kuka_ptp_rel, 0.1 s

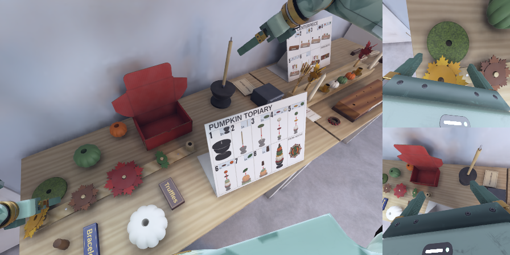R joints 89 61 -76 84 -104 72 -34, 599 -346 1211, 53 36 -76, 57 -82 0, 110. L joints 29 66 -67 88 52 -35 -132, 430 440 829, 47 -2 -88, -4 -100 0, 110. Torso joints 443. Base. Head -15 50. Camera 109 -20 1476, 62 -16 -77, -26 -97 0

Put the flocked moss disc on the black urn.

R: GRIP(109.6)
L: PTP_REL {A1 0.12, A2 -0.35, A3 -0.10, A4 -0.55, A5 0.10, A6 0.17, A7 -0.32}
